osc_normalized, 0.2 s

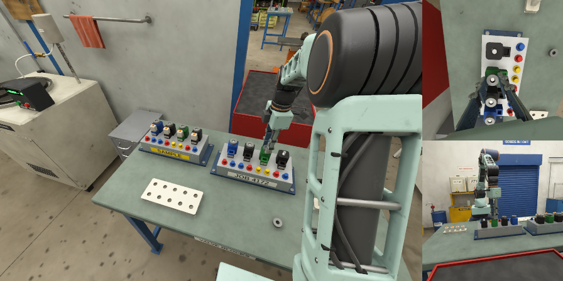R 530 78 145, -1 0 -100, -95 -32 1, 29. Base. Head 17 44. Camera -1 159 639, 69 21 -69, 29 -96 0

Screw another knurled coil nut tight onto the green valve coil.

[0.000, 0.000, 0.000, 0.005, 0.008, -0.663, 0.63, 0.000, 0.000, 0.000, 0.000, 0.000]
